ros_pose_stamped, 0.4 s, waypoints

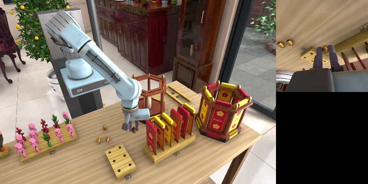R 635 73 71, 10 -5 -99, 45 89 0, 15. Camera 1103 -141 615, -72 39 -57, 50 87 -4
pose: {position: {x: 0.6353, y: 0.0732, z: 0.0713}, orientation: {x: 0.229, y: 0.972, z: -0.013, w: 0.053}}
gripper: {position: 0.0153}

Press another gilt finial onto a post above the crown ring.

pose: {position: {x: 0.6240, y: 0.0945, z: 0.1486}, orientation: {x: 0.252, y: 0.948, z: 0.051, w: -0.187}}
gripper: {position: 0.0000}
